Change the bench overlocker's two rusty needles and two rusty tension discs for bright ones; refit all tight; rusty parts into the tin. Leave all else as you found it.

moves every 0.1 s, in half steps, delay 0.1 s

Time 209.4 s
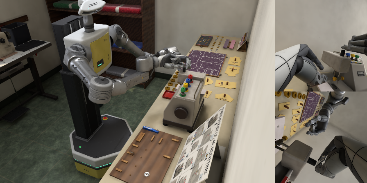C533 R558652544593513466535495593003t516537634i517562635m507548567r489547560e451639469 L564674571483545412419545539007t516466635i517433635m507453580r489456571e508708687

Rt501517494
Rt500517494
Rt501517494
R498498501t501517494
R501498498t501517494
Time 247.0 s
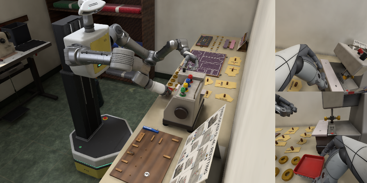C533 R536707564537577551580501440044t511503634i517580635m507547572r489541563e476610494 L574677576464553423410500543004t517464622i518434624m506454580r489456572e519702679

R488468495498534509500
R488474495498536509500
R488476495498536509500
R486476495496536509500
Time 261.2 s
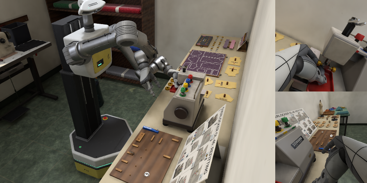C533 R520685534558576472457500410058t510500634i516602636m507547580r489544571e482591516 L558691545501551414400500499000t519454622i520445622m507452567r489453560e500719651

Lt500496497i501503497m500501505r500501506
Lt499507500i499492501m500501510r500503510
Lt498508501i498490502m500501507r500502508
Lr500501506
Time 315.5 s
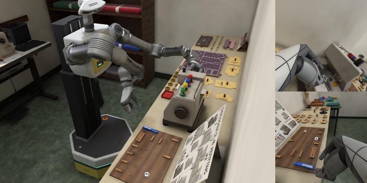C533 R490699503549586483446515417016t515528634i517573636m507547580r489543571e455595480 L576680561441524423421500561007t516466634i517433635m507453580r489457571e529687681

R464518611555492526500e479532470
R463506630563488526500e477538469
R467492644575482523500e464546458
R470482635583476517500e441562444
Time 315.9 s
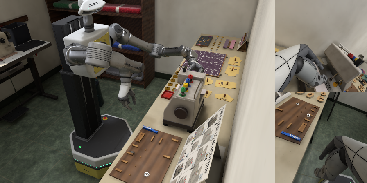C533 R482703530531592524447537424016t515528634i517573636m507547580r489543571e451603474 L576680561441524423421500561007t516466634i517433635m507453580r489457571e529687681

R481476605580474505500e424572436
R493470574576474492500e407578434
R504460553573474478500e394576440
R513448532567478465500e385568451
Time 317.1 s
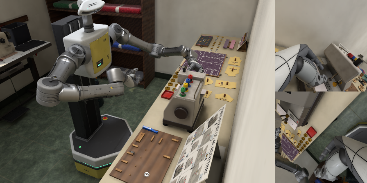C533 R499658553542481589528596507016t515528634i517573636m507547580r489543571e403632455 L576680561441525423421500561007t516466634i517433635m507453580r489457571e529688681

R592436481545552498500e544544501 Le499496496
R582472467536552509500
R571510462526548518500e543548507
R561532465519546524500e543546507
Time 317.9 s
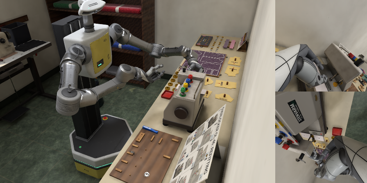C533 R529659539589475537518596523016t515528634i517573636m507547580r489543571e419646457 L576680561441524423421500561007t516466634i517433635m507453580r489457571e529687681

R493570498493514535500e532518510
R488560501492510531500e524514506
R486550502492506525500e521512507
R486538504495504518500e513508503
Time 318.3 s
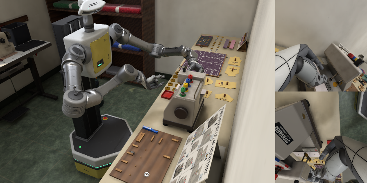C533 R528674538596499529496598517016t515528634i517573636m507547580r489543571e423650458 L576680561441524423421500561007t516466634i517433635m507453580r489457571e529687681

R489524505495502514500e513504503
R492512502
hold
R498500501501500502500
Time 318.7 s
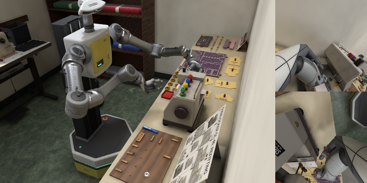C533 R526680538596507528489598515016t515528634i517573636m507547580r489543571e424650459 L576680561441524423421500561007t516466634i517433635m507453580r489457571e529687681

hold
hold
R521510494495500491500t500502500i499497500 L496498499510498508500
R546520487491500484500t501505500i500495500 L491496498521496517500
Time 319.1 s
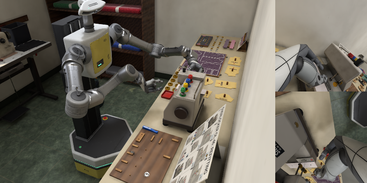C533 R527680538596507528489598514016t515528634i517573636m507547580r489543571e425652459 L576680561441525423421499561007t516466634i517433635m507453580r489457571e530686682

R558526486490500480500t500502500i500497500 L491496498527496522500
R561526488490500478500t501512497i502489497m500500499r500501499 L491496498527496522500
R557520495489500476500t500501500i500498500m499500500r500500501 L491496498529496521500
R549512503490502478500t501508498i501492498m500500499r500501500 L491496498529496521500
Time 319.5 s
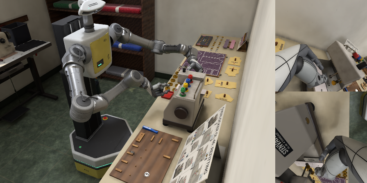C533 R540685535596495528503600507005t516536633i517565634m507547580r489543570e430663463 L574680561438529427421474556007t516466634i517433635m507453580r489457571e534677683

R526504505494502485500t501515495i502485495m500500497r500500498 L491494498527496522500
R507500504t499497501i499503501m500500501r500500501 L491496496527496522500
Rm500500501r500500501 L489496497529496521500
R498498501t498490503 L489496499529496521500
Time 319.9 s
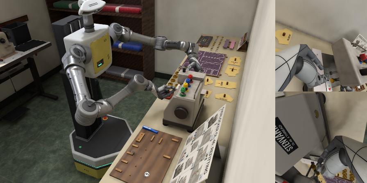C533 R545686536595488528512599503000t517541632i518560634m507547579r489543570e431668465 L572680560435533431426451546007t516466634i517433635m507453580r489457571e538669680

L491496496527496522500
L488498493526496520500
L479504485518498512500
L474508480508500506500
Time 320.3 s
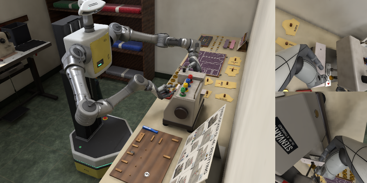C533 R545686536595488528512599503008t516533634i516567636m507547580r489544571e431668465 L570680559432536436434432532007t516466634i517433635m507453580r489457571e541663675

L481506484
hold
hold
L499498502
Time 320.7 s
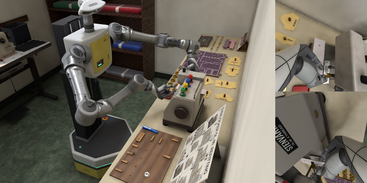C533 R545686536595488528512599503008t516533634i516567636m507547580r489544571e431668465 L567681556431536437435431531007t516466634i517433635m507453580r489457571e542664674

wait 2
R512498505 L487504491
R527496509 L476508482
R529496509 L476510482
R523494508 L479508485e501502489
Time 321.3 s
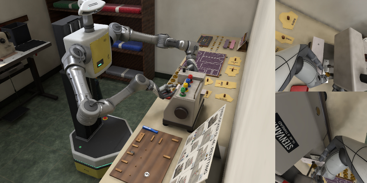C533 R549686537595488528512599503008t516533634i516567636m507547580r489544571e436668467 L564682554431536437435431531007t516466634i517433635m507453580r489457571e541665673

R519496507 L482506486
R515494508 L484502488
R509496504 L490502494
L496500499
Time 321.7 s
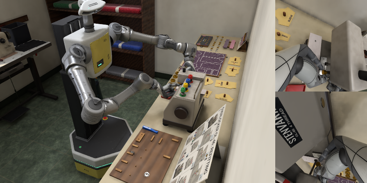C533 R553685539595488528512599503008t516533634i516567636m507547580r489544571e439667468 L561684551431536437435431531007t516466634i517433635m507453580r489457571e541665672

hold
hold
Rt501504500i501496500 Lt500496500i500502500
Rt501506500i501494500 Lt501495500i500503500
Lt501495500i500503500
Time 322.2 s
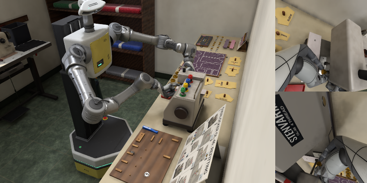C533 R554685538595488528512599503004t516536635i517565636m507547580r489544571e439667468 L561684551431536437435431531004t516464634i517434635m507453580r489457571e541666672

Rt500501500i500494500 Lt500498500i500504500
Rt500505498i500495498 Lt500501500
Rt501512496i502488496m500500497r500500497 Lt500495499i500503499
Rt502520493i503483492 Lt501488496i501508497m500500497r500500497
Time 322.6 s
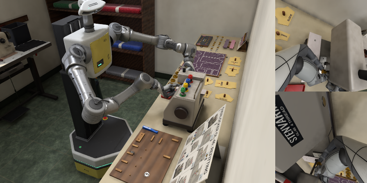C533 R554685538595488528512599503002t516536634i517562636m507547580r489544571e439667468 L561684551431536437435431531003t516464635i517436635m507453580r489457571e541666672

Rt502520493i503482493m500500496r500500497 Lt502482494i502513495
Rt502520493m500500497r500500497 Lt502483494i503514495m500500496r500500497
Rt502519493m500500497r500500497 Lt502482494i503516494m500500497r500500497
Rt501519494i503482493m500500497r500500497 Lt502482494m500500497r500500497
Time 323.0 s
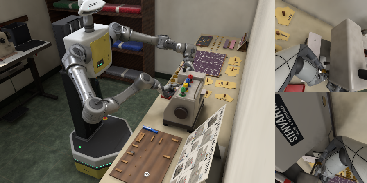C533 R554685538595488528512599503001t516538634i517562635m507547575r489544567e439667468 L561684551431536437435431531000t517461634i518437635m507453576r489456568e541666672

Rt501519494m500500497r500501497 Lt502482494m500500497r500500497
Rt501519494m500500497r500501497 Lt502482494m500500497r500499497
Rt501519493m500500497r500501497 Lt502482494m500500497r500499497
R498498501504500507500t501519493m500500497r500501497 L498498501496500493500t502482494m500500497r500499497
R498496501509500518500t501519493m500500497 L498496501490500478500t502482494m500500497r500499497
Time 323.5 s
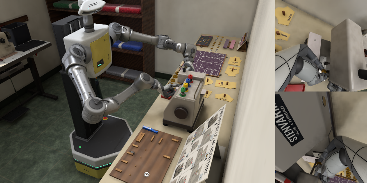C533 R554685538595488528511599504001t516537634i517562635m507548571r489545562e439666468 L561684551432536437435431531000t517461634i518437635m507452572r489455563e541666672

R498494501511500526500t501519493m500500497r500501498 L496496501485500469500t502482493m500500497
R498494501514500527500t501519493m500501498r500501499 L497496503485500467500t502482493m500499497r500499498
R498494501514500527500t501519493e520444497 L497496503485500467500t502482494r500499499
R498494501512500530500t501520493 L496496501483500467500t502482494
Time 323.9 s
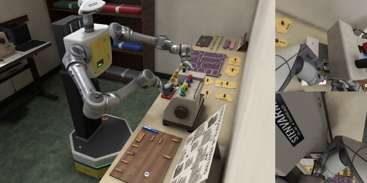C533 R554685538596503527493599513002t516537634i517561635m507548568r489546560e443654466 L561684551441544433421451537001t517461634i518437635m507452568r489454560e539670678

R498494501512498530500t501520493 L496496501483500467500t502482494
R500494500514500529500t501520493 L496496501483500467500t502482494
R500494500514500527500t501519493 L494496502483500467500t502482493
R500494500512500528500t501520493 L494496502483500469500t502482493
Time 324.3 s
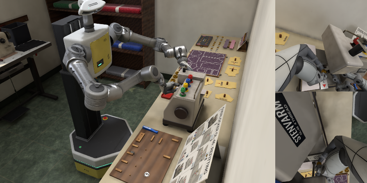C533 R554685538594520529473594523002t516537634i517561635m507549568r489546560e447642466 L561684551452549427412477542001t517461634i518437635m507451568r489454560e534678682

R499494498512500530500t501519493 L494498502483500469500t502482494
R500494500512500530500t501519493 L494498502483500467500t502482494
R502494499514500529500t501519493 L494498502483500467500t502482494
R501496498514500527500t501519493 L494498502483500467500t502482494
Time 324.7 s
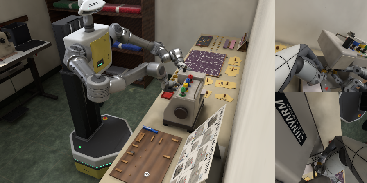C533 R554684538588536532454583531002t516537634i517561635m507549568r489546560e451633468 L561684551464550421410504543001t517461634i517437635m507451568r489454560e528687683

R501496498512500528500t501520493 L494498502483500467500t502482494
R501496498512500530500t501519494 L494498502483500467500t502482494
R502496499514500529500t501520493 L494498502483500467500t502482493
R501496498514500529500t501519494 L494498502485500467500t502485495i502514495
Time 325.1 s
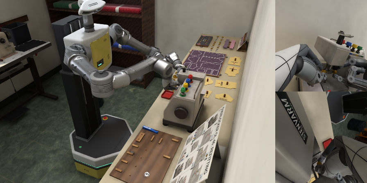C533 R554684538578550536438568539002t516537634i517562635m507549568r489546560e455631471 L561684551477548415414531541001t517461634i517436635m507451568r489454560e520698683

R500496500510500522500t501520493 L494500502487500475500t501491497i501509497
R500498500t501520493 Lt501493498i501507498
Rt501519493 L496498501
Rt501519493
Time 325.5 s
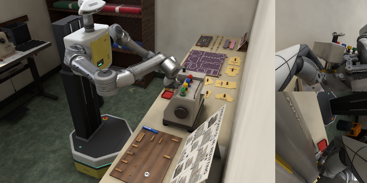C533 R554684538572557539430558543002t516538634i517562636m507549568r489546560e458632473 L561684551484545412420546538001t517461634i517435635m507451568r489454560e516703682

Rt501519494 Lt501492498i501510497
Rt500510497i501490497 Lt501496499i501505499
Rt500499500i500499500 Lt500501500i501500500
Ri500501500 Li500499500
Lt500501500
Rt500500499i500501500 Lt500501500i499499500
Rt500499500 Lt500501500i500499500
Rt499497500i499504500 Lt500503500i500497500
Rt499496500i499504499
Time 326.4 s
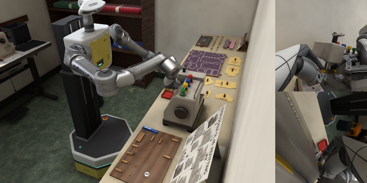C533 R554684538572557539430558543006t516535634i517564636m507549568r489546560e458632473 L560684551483544412419545538005t516463634i517433636m507451568r489454560e516703682

Rt500498500m500500501 Lt500503500i500499500m500500502r500501504
Rt500501500m500501504r500498505 Li500501500m500500505r500501506
Rt500501500m500499507r500497507 Lm500501505r500501507
Rt500501500m500496506r500497507 Lt500501500m500501508r500501506
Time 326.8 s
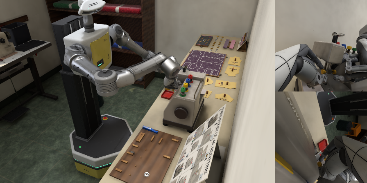C533 R554684538572557539430558543010t516533634i516568635m507549570r489545563e458632473 L560684551483544412419545538008t516466634i517431636m507452571r489455565e516703682

Rm500498506r500499506 Lr500501505
Rm499500506r500500504 Lm500500505
Rr500500503 Lm500500503r500501502
R496500501496500495500m500500502 L498498501504500507500
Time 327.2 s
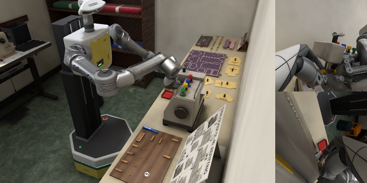C533 R554684538572557539430558543008t516533634i516568635m507547578r489543570e458632473 L560684551483545412419545538008t516467634i517432636m507453578r489456570e516703682

R496502501491500482500m500500501r500500501 L500496500509500518500m499500502
R494502502486500473500 L502496499514500527500e539452508
R494500502485500469500 L500496500515500531500
R494502502485500469500e475502484 L500496500515500531500
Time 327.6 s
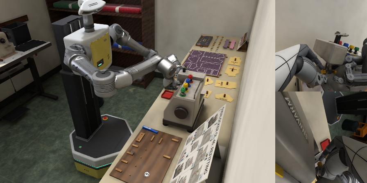C533 R554684538579549535440570538008t516533634i516568635m507547580r489543571e454632470 L561684551476548415414530541008t516467634i517432636m506453580r489457571e523695684

R494504502485500467500 L502498499516500529500
R495502504485500467500 L502496499516500529500
R494502502485500469500 L502496499515500531500
R494504502487500468500 L500496500515500531500
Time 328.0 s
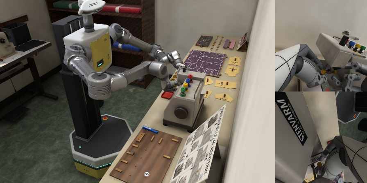C533 R554685538589533531458586529008t516534634i516568635m507547580r489543571e449635467 L561684551465550421410504543008t516467634i517432636m506453580r489457571e530685683

R497504503487500468500 L502498499517500531500
R496502501485500469500 L502498499517500531500
R498502501485500467500 L502498499514500529500
R499504502485500467500 L502498499514502529500e525454485
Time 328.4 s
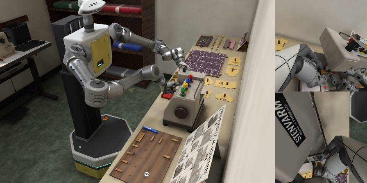C533 R554685538595515528479596519008t516533634i516568635m507547580r489543571e445646466 L561684551453548426412478542008t516467634i517432636m506453580r489457571e535676682

R498504501485500467500 L502498499516502529500
R498502501489500474500 L500498500513500524500
hold
R498498501 L499496502502500501500
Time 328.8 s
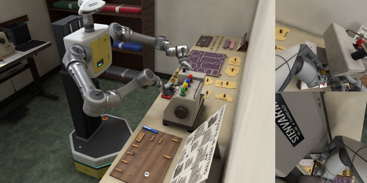C533 R554685539596499528498600510008t516533634i516568635m507547580r489543571e442656466 L561684551444545431418458539008t516467634i517432636m506453580r489457571e538670679

L499498502
hold
Rt500503500i500498500 Lt501496500i500504500
Rt501504500i501496500 Lt501495500i500506500
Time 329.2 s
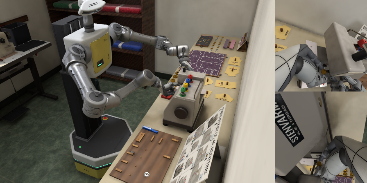C533 R553685538596498528499600510008t516534634i516568635m507547580r489543571e442657466 L561684551444546431418458539007t516466634i517433636m506453580r489457571e538670679

Lt501495500i500506500
Rt500499500i500496500 Lt501496500i500505500
Rt500499500i500496500 Lt500495499i501508498
Ri500496500 Lt501484494i503518493m500500497r500500498
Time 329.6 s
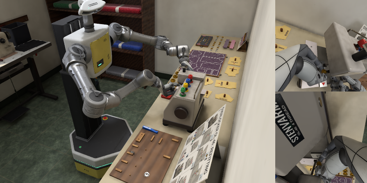C533 R554685538596498528499600510005t516535634i517564635m507547580r489543571e442657466 L561684551444546431418458539002t516463635i517436637m506453580r489457571e538670679

Rt500501500i500499500 Lt503474489i506528487r500500497
Rt501512496i502490496m500500499r500500499 Lt503471487i506530485m501500496r500500497
Rt503523492i504480491m500500496r500500497 Lt503471487m501500497r500500497
Rt503529488i505473487 Lt503472488i506530486m500500497r500500497
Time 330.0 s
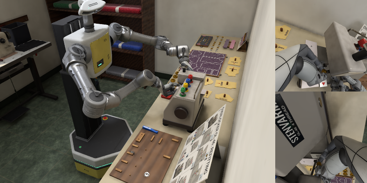C533 R554685538596499528499600510001t516537634i518562635m507547579r489543570e442657466 L561685551444546431418458539000t517461634i517438636m507452576r489457568e538670679

Rt503528489r500500497 Lt503472488m500500497r500500497
Rt503527489m500500497r500500497 Lt503472488m500500497r500500497
Rt503527489m500500497r500500497 Lt503472488m500500497r500499497
Rt503527488m500500497r500500497 Lt503472487i506530485m500500497r500499497
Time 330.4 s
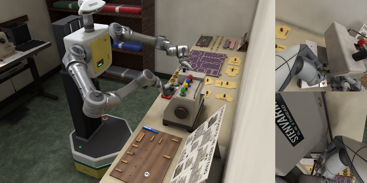C533 R554685539596499528499600510000t516538634i518561635m507547574r489543566e442656466 L561684551444546431418458539000t517461634i517438636m507452573r489456564e538670679

Rt503527489m500500497r500501497 Lt503472487m500500497
Rt503527489m500500497r500501497 Lt503472488m500500497r500499498
R498498501504500507500t503527489m500500497r500501497 L498494501496500493500t503472488m500500497
R498494501510500520500t503527489m500500497 L496494501490500478500t503472488m500499497r500499499
R498492501514500529500t503527489m500501497r500501498 L497494503485500469500t503472488r500498499
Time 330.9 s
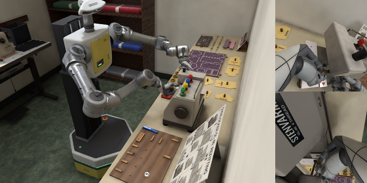C533 R554685539596502528495599512000t516537634i518561635m507547571r489545562e443652466 L561684551446547430416462540000t517461634i517438636m507452569r489455561e537672680

R498492501515500533500t503527489 L495496504482500465500t503472488
R499494498516500535500t503527488r500502499 L494496502482500465500t503472488
R499494498516500537500t503527488m500501499 L494496502482502465500t503472488
R499494498516500537500t503527489 L495496504482502465500t503472488
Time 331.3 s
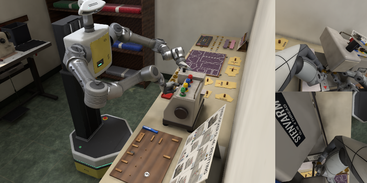C533 R554685539593521529471593523001t516538634i518561635m507548568r489546560e447636466 L561684551458551424410489543000t517461634i517438636m507451567r489453560e532681683

R501494498516500537500t503527489 L494496502482500465500t503472488
R501494498516500537500t503526489 L492496502482500465500t503472488
R501494498516500537500t503526489 L493496504482500465500t503472488
R496494501512500528500t503526489 L494496502485500475500t502472488
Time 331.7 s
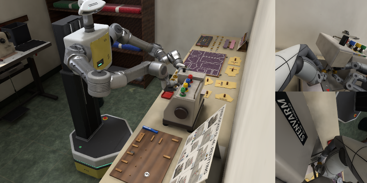C533 R554684538585541533449579534001t517538633i519561635m507549567r489547560e453628470 L561684551471550418411518543000t517461634i517438636m507451567r489453560e525692684

R496496501506500515500t503526489 L494496502492500488500t502472488
Rt504526489 Lt502472488
Rt504526489 Lt502473488
Rt504526489 Lt502473488
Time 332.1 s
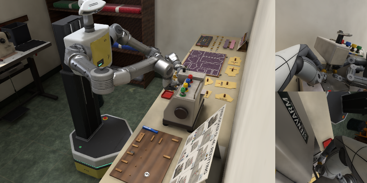C533 R554684538581548535441572537001t517538633i519561635m507549567r489547560e454627471 L561685551476549416413528541000t517460634i517437636m507451567r489453560e523695684

Rt502514496i502486495 Lt501486495i503516494
Rt500501500i500499500 Lt500501500i500501500
Rt500499500i500501500 Li500499500
R496498501 Lt500501500
Rt500500499i500501499 Li500501499
Rt500500499 Lt500501500i500500499
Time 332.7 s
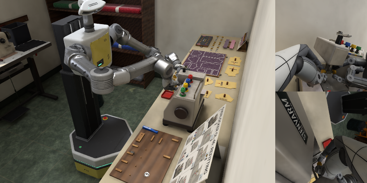C533 R554684538581548535441572537005t516535634i519563635m507549567r489547560e454627471 L560684551476548416413528541004t516462634i517434636m507451567r489453560e523695684

Rt500499500i499502500 Lt499505500i499497499m500500501
Rt500499500 Lt499506500i500497499m500500502r500502505
Lt500504500m500502508
Lt500501500i500499500m500503507r500501506
